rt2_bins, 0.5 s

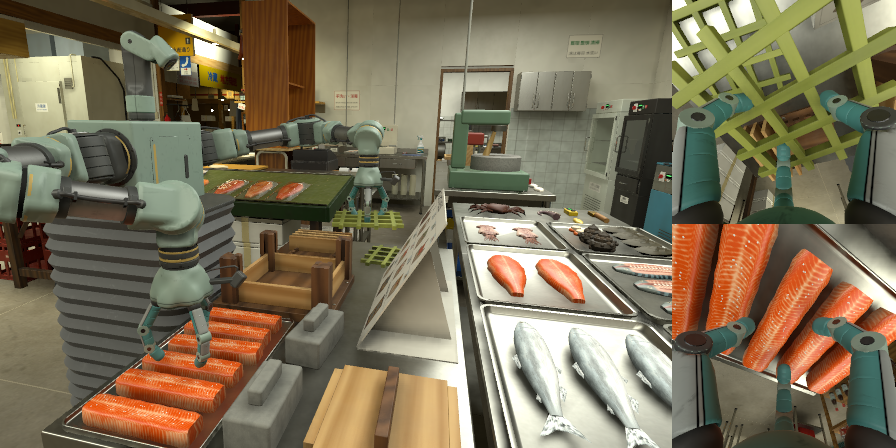R 360 -366 60, 0 0 -100, 0 -100 0, 70, tips 0 -44 147, 37 21 147, -37 21 147. L 554 305 159, 1 0 -100, 15 -99 0, 76, tips 0 50 147, 38 -23 146, -38 -23 146. Base. Camera 743 -902 427, -23 94 -24, 97 24 1

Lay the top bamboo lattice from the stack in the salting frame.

0 128 128 128 128 128 128 129 128 128 128 128 128 128 128 128 128 81 45 141 128 129 118 145 128 128 128 129 129 128 128 128 128 128 128 128
